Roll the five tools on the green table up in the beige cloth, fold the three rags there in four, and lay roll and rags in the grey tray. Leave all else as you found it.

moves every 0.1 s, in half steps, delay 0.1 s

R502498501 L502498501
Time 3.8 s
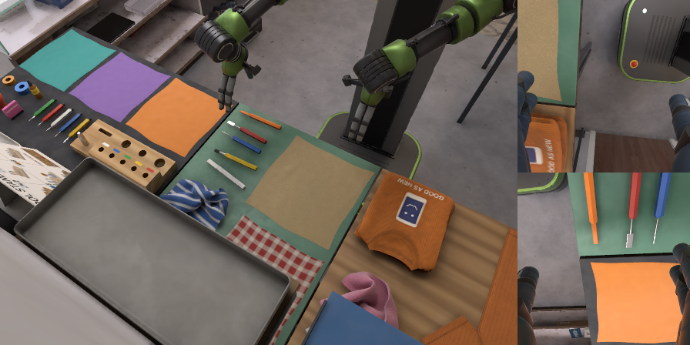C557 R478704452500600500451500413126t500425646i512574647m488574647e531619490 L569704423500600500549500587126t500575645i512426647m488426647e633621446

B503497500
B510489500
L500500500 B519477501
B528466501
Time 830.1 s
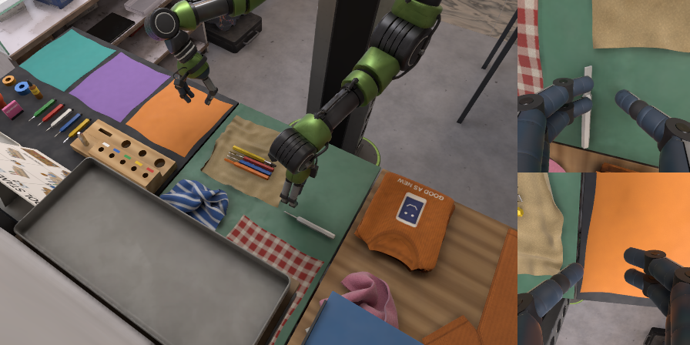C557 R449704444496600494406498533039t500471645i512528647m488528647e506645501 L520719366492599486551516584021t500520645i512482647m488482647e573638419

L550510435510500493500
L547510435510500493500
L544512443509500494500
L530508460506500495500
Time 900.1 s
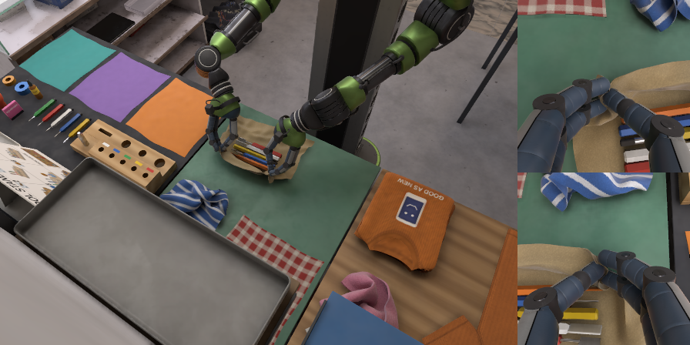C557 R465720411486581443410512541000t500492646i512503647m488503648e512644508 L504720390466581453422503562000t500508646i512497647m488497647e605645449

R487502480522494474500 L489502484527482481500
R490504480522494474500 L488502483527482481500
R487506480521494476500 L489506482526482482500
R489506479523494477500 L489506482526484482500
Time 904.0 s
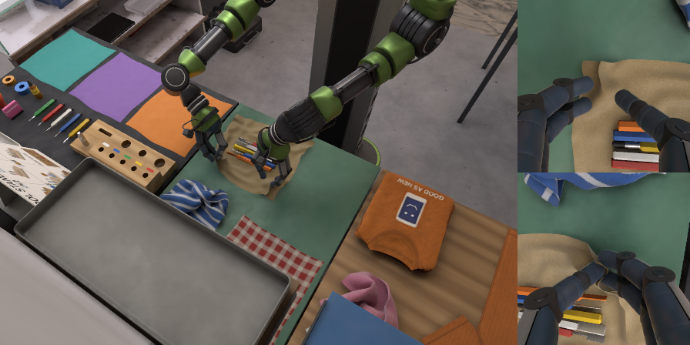C557 R461722405511593464412526540000t500492646i512503647m488503648e495644491 L501719385491597476415505552021t500520646i512482647m488482647e590644438

L508472506504514491500
L508478506504516491500
L507486510503520492500
L504492511502524494500
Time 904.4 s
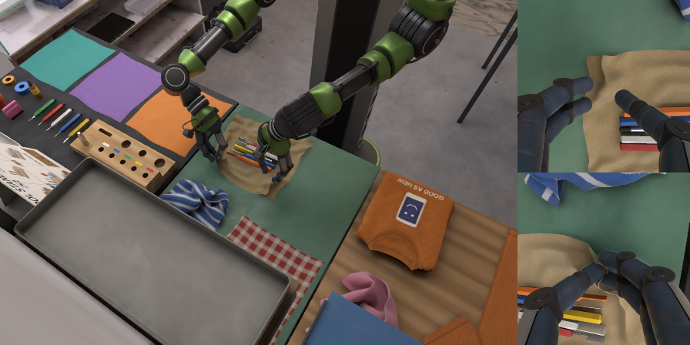C557 R461722405511593464412526540000t500492646i512503647m488503648e495644491 L503715386494598479421508560021t500520646i512482647m488482647e589644437

L505498514501528496500
L504500515501530496500
L504500518501530496500
L503498520501530496500
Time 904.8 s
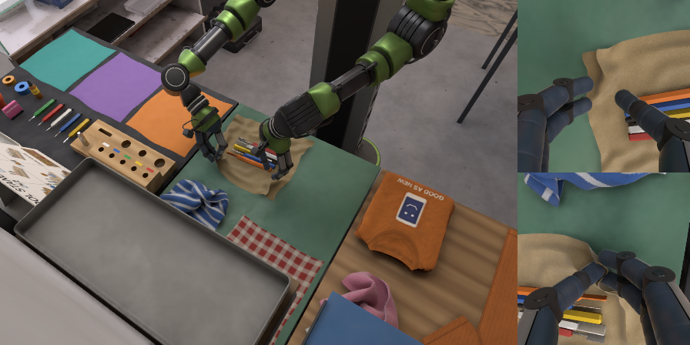C557 R461722405511593464412526540000t500492646i512503647m488503648e495644491 L503714388493598480432510573021t500520646i512482647m488482647e588644437

L501498521501530496500
L501498521501530496500
L500500523501530496500
L500500523499530494500
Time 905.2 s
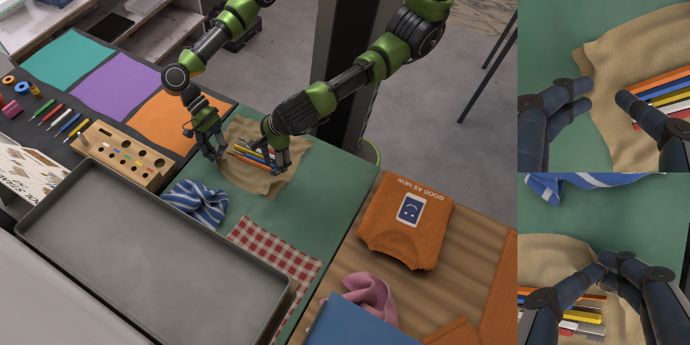C557 R461722405511593464412526540000t500492646i512503647m488503648e495644491 L503714392492598482447511584021t500520646i512482647m488482647e586644436

L499500524499530494500
L499498527501530496500
L499498527501530496500
L499498527501530496500
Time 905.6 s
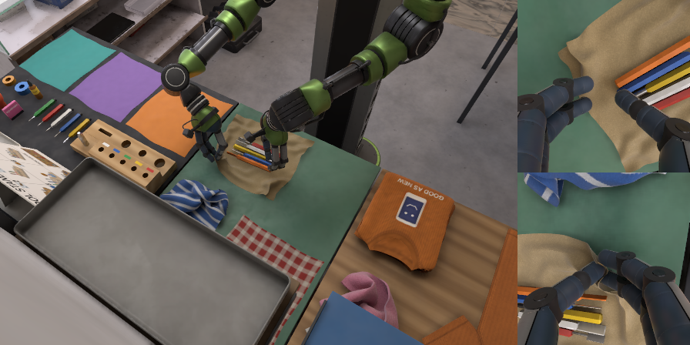C557 R461722405511593464412526540000t500492646i512503647m488503648e495644491 L503714396492598483463513592021t500520646i512482647m488482647e585644436

L499500524501530496500
L499500524501530496500
L499500524501530496500
L498500526498532496500
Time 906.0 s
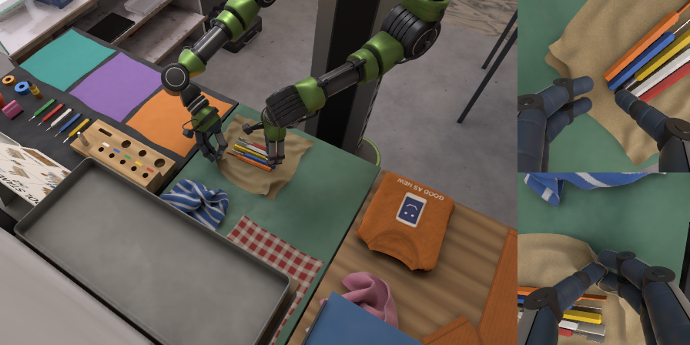C557 R461722405511593464412526540000t500492646i512503647m488503648e495644491 L502715400492598485481513597021t500520646i512482647m488482647e583643436

L499502527498532496500
L499504527498532496500
L498506529499532494500
L497508530498532493500
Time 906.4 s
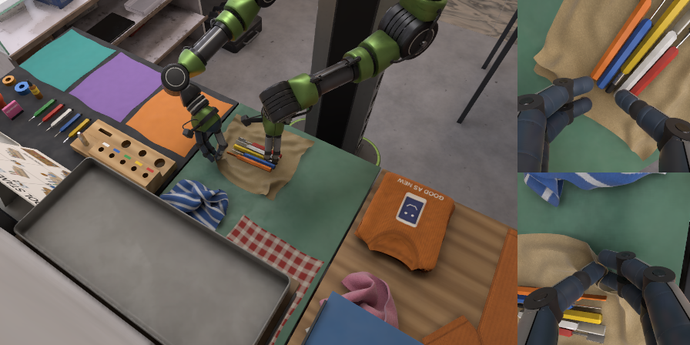C557 R461722405511593464412526540000t500492646i512503647m488503648e495644491 L502715405491599485501515599021t500520646i512482647m488482647e582643436

L497510530498532493500
L495512529498534496500
L495512529498534496500
L496514532499532494500
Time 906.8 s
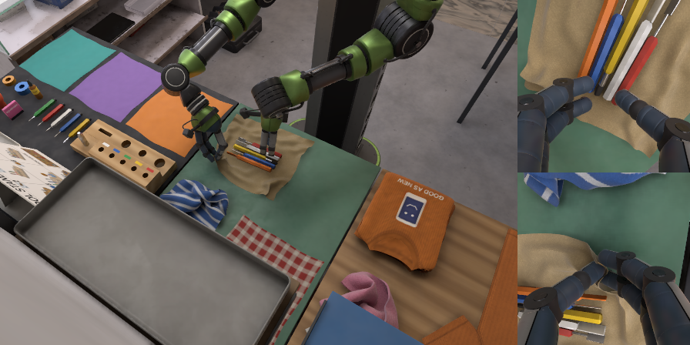C557 R461722405511593464412526540000t500492646i512503647m488503648e495644491 L501717410491599486521516596021t500520646i512482647m488482647e579642436

L496514532499532494500
L496516532499532494500
L494514531498532496500
L496514532498530496500
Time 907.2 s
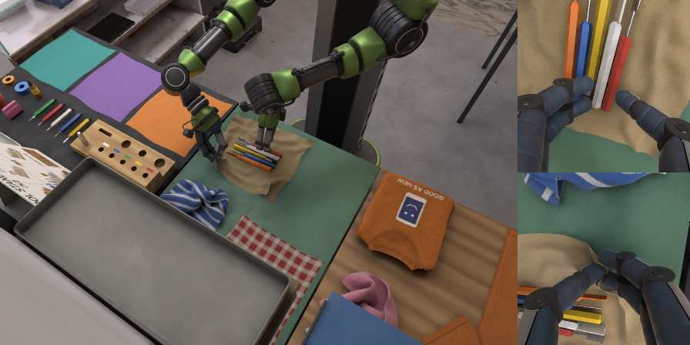C557 R461722405511593464412526540000t500492646i512503647m488503648e495644491 L500720415492599486539516590021t500520646i512482647m488482647e576642436

L497510523498522496500
hold
R502498501
hold
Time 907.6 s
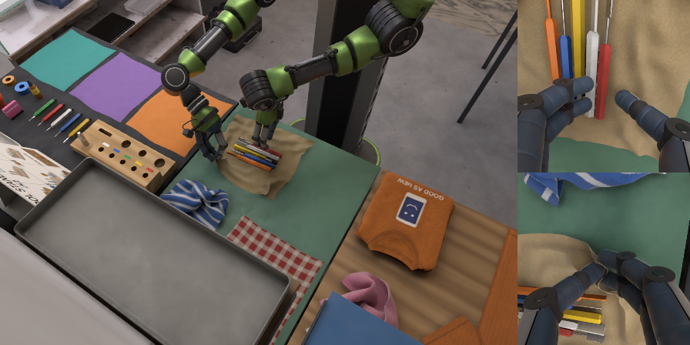C557 R461722405511593464412526540000t500492646i512503647m488503648e495644491 L499722418493599486548516586021t500520646i512482647m488482647e574641437

hold
L503504502503500500500
L505510504506500499500
L505514504508500496500
L505516504508498496500
L503514502506498495500
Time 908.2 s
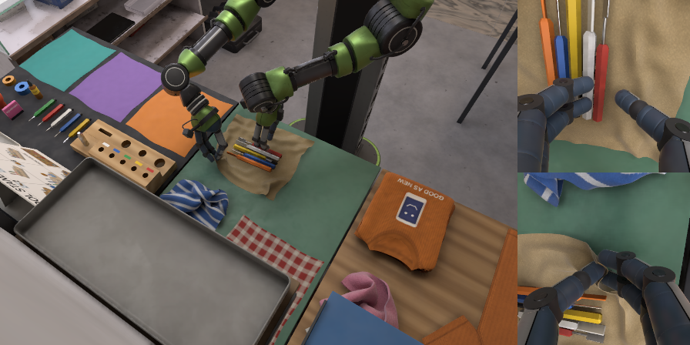C557 R461722405511593464412526540000t500492646i512503647m488503648e495644491 L499723419493599489549513586021t500520646i512482647m488482647e573641436

L503514502505500496500
L502512501504500498500
L503510500504500498500
L504508501504500498500
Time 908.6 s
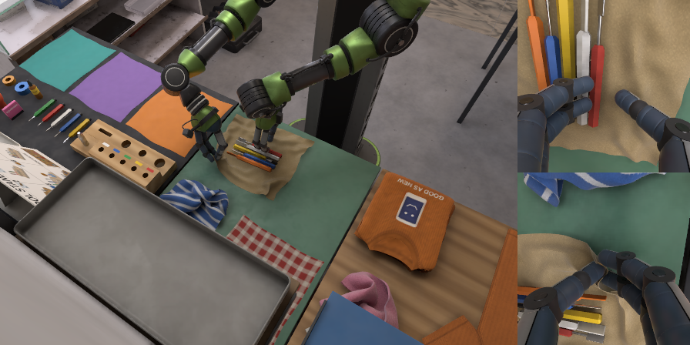C557 R461722405511593464412526540000t500492646i512503647m488503648e495644491 L499726419496600492548509587021t500520646i512482647m488482647e570640435

L503506502
L504504505503500500500
L504502505
L505504506503500500500
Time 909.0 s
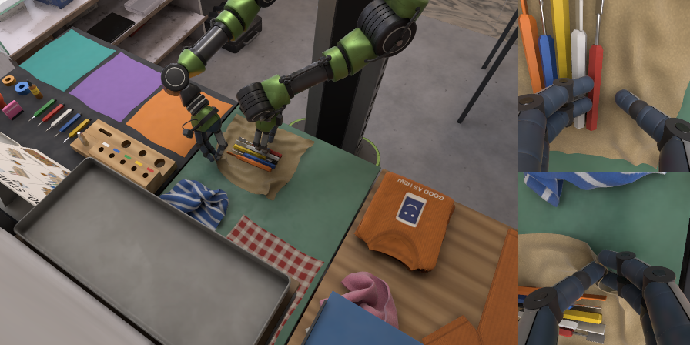C557 R461722405511593464412526540000t500492646i512503647m488503648e495644491 L500727419497600494548507587021t500520646i512482647m488482647e569640434

L505504506
L505506506m500501500
L505506506501500498500
L505504506
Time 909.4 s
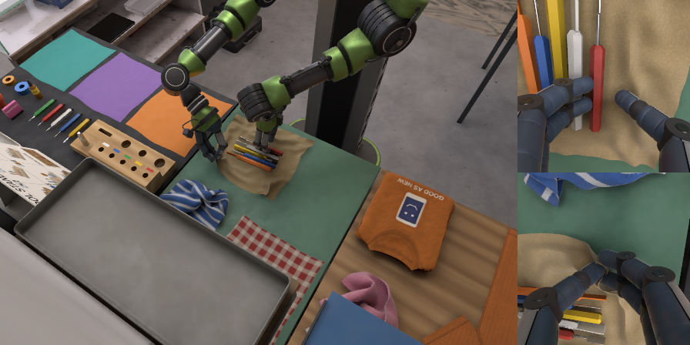C557 R461722405511593464412526540000t500492646i512503647m488503648e495644491 L500728420497600495548506587021t500520646i512482647m488482647e569640434

L504504505
L504504505
L505504504
L503502502
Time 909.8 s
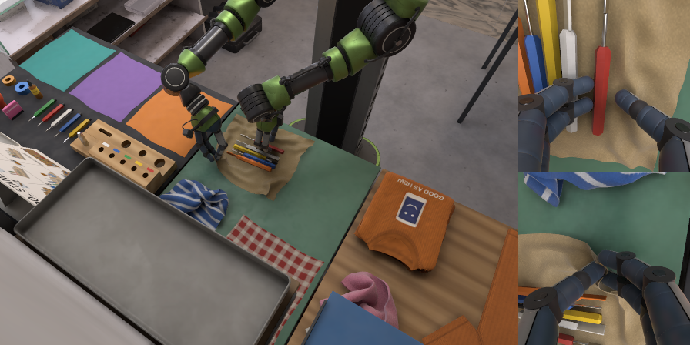C557 R461722405511593464412526540000t500492646i512503647m488503648e495644491 L501729421498600496548505587020t500520646i512482647m488482647e569640434

hold
hold
hold
hold
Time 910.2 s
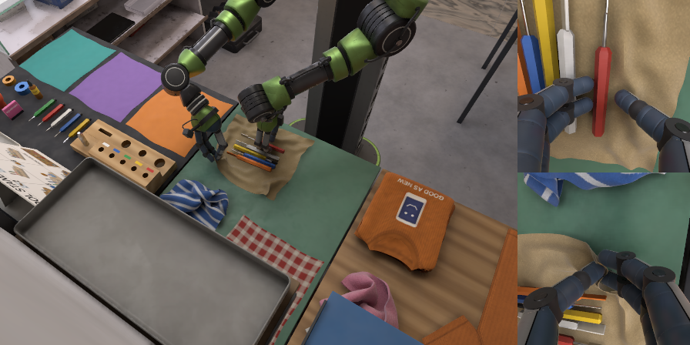C557 R461722406511593464412526540000t500492646i512503647m488503648e495644491 L501729421498600496548505587020t500519645i512482647m488482647e569640434

Lt500495500i500505500m500505500
hold
Lt500495500i500506500m500505500
Lt500495500i500506500m500505500
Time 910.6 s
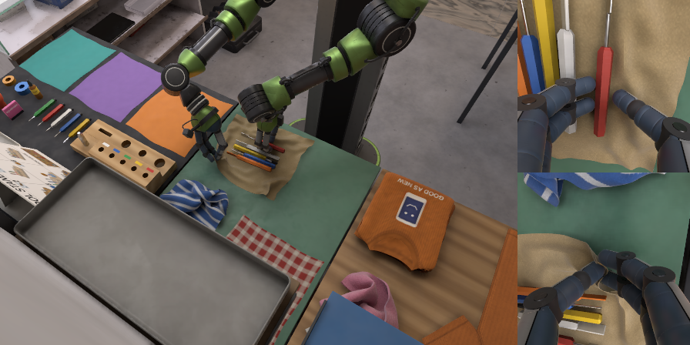C557 R461722405511593464412526540000t500492646i512503647m488503648e495644491 L501729421498600496548505587013t500515645i512485647m488486647e569640434

Lt500501500i500501500m500503500
Lt500494498i500505498m500505498
Lt500489495i500509496m500509496
Lt500485494i500512495m500511495
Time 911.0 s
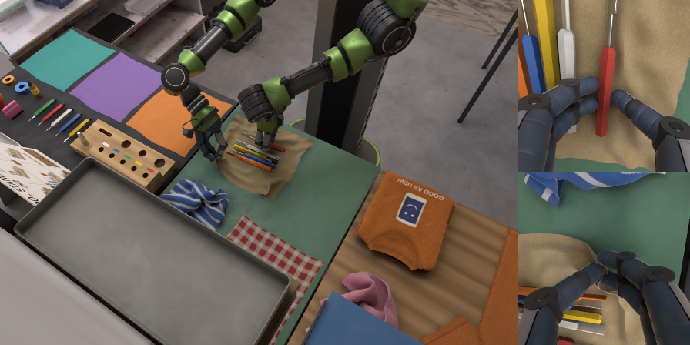C557 R461722405511593464412526540000t500492646i512503647m488503648e495644491 L501729421498600496548505587010t500515646i512487647m488488647e569640434

hold
hold
L501500498
hold
hold
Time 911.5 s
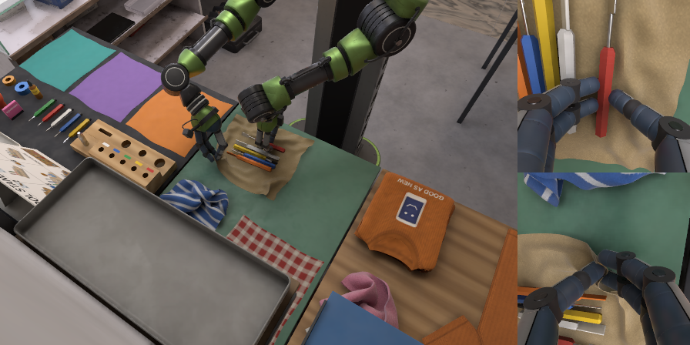C557 R461722405511593464412526540000t500492646i512503647m488503648e495644491 L501729421498600496548505587008t500513645i512488647m488488646e569639434

hold
L502492501
L502484501499500502500
L502478501496500502500
L502478501495500504500
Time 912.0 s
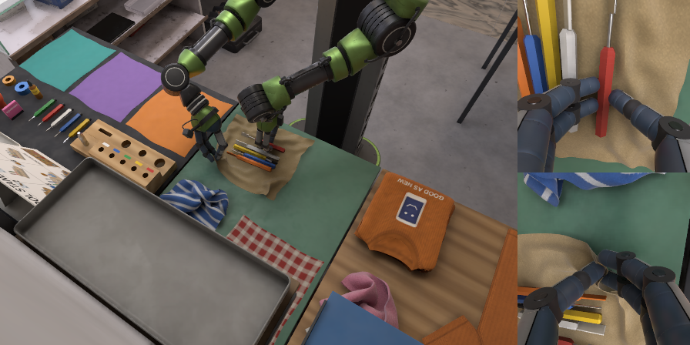C557 R461722405511593464412526540000t500492646i512503647m488503648e495644491 L501728421497600495548505587008t500513645i512488647m488488646e570640435

L502480501
L503482502496500502500
L502484501496500502500
L503486500495502504500
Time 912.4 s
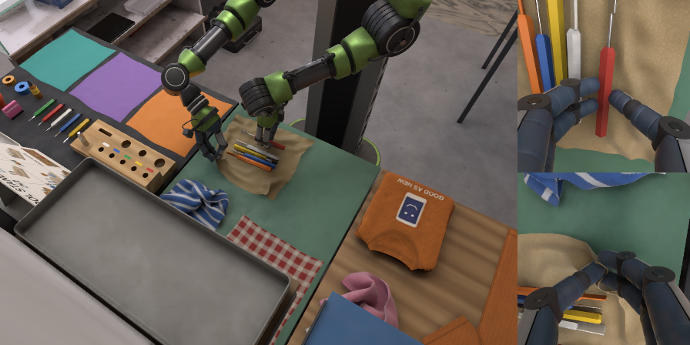C557 R461722406511593464412526540000t500492646i512503647m488503648e495644491 L501724421496600493548508587008t500513645i512488647m488488646e573641436

L499486494496506502500
L496488489494512501500
L487488480496516499500
L485490474496518499500
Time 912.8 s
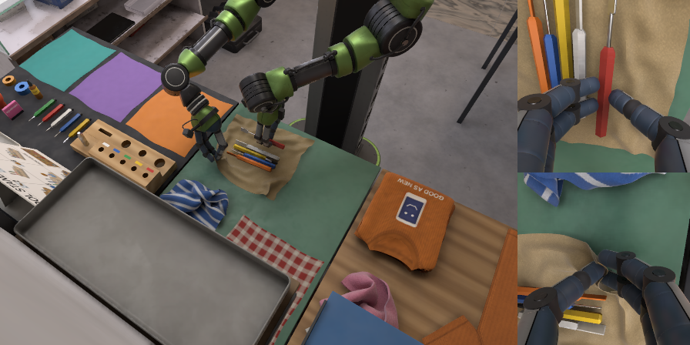C557 R461722405511593464412526540000t500492646i512503647m488503648e495644491 L500722419495599490552511585008t500513645i512488647m488488646e572641436

L483492470496518499500
L483494470496516499500
L485498471497516500500
L485498471502516501500
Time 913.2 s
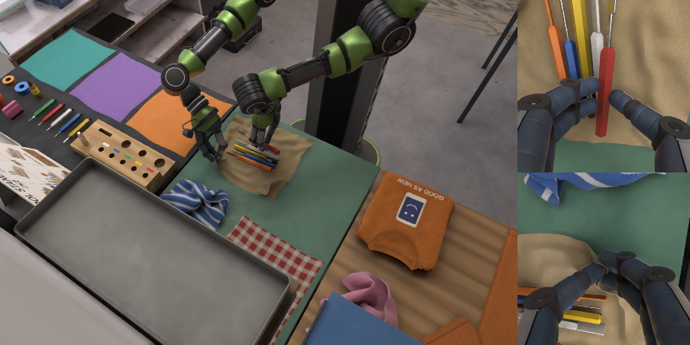C557 R461722405511593464412526540000t500492646i512503647m488503648e495644491 L497721415494599488560513579008t500513645i512488647m488488646e569639434

L488500473506516499500
L488502473506516499500
L491504478505516496500
L494504485504514498500
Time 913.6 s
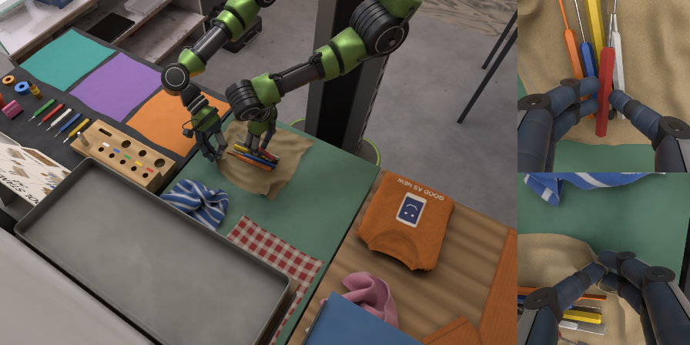C557 R461722405511593464412526540000t500492646i512503647m488503648e496644491 L494722410493599491567511573008t500513645i512488647m488488646e563637431

L496506492505510496500
L500508497505504496500
L500512500505502496500
L502512501504500495500
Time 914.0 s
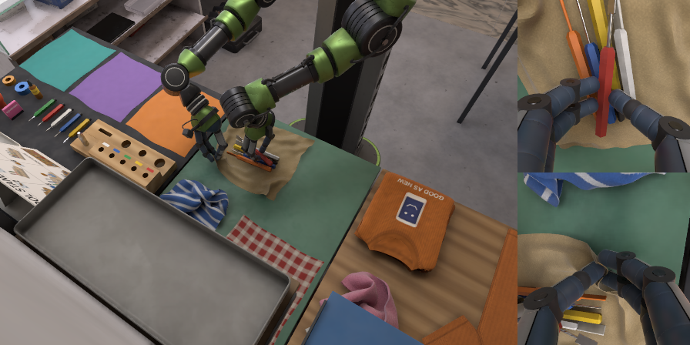C557 R461722406511593464412526540000t500492646i512503647m488503648e496644491 L493723408495600495572507569008t500513645i512488647m488488646e557634428

L502510501502500497500
hold
hold
hold
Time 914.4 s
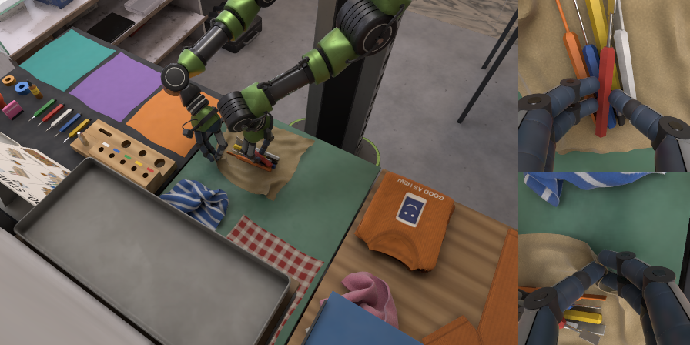C557 R461722405511593464412526540000t500492646i512503647m488503648e496644491 L493725408497600497572505569008t500513645i512488647m488488646e555632427

L503500502
hold
L503502502
L502502504
hold
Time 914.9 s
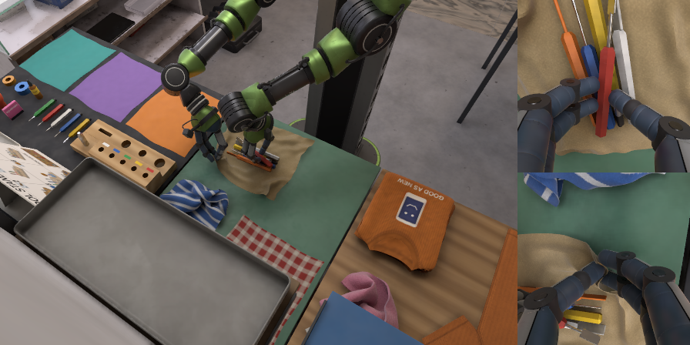C557 R461722405511593464412526540000t500492646i512503647m488503648e496644491 L493725408497600497572505569008t500513645i512488647m488488646e555632427

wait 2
Lt500490496i500508497m500508497
Lt500497499i500503499m500503499
Lt500501500i500499500m500499500
Lt500502500i500498500m500498500
Lt500502500i500497500m500497500
